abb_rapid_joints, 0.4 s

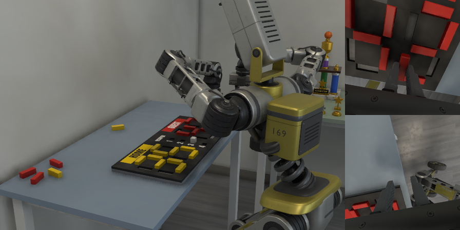R joints 137 73 -124 123 -74 93 116, 340 -310 104, 0 0 -100, -94 -35 0, 33. L joints 113 -10 -106 81 -64 75 105, 365 -128 60, 0 0 -100, 35 -94 0, 15. Torso joints 233. Base. Camera -615 1091 592, 67 -68 -31, -71 -70 0
T_ROB_R: MoveAbsJ [136.9,73.5,-124.0,123.0,-73.7,93.2,115.6], vmax, fine, tool0;
T_ROB_R: g_MoveTo 32.9;
T_ROB_L: MoveAbsJ [112.7,-10.2,-105.9,80.6,-63.8,75.2,104.6], vmax, fine, tool0;
T_ROB_L: g_MoveTo 14.9;
Set_torso [232.7];
Set_base [0.0,0.0,0.0];

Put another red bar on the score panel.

T_ROB_R: MoveAbsJ [136.9,73.4,-124.0,123.0,-73.7,93.2,115.7], vmax, fine, tool0;
T_ROB_L: MoveAbsJ [111.0,-10.7,-107.9,81.3,-65.5,72.9,105.8], vmax, fine, tool0;
T_ROB_L: g_MoveTo 0.0;
Set_base [0.0,0.1,0.0];
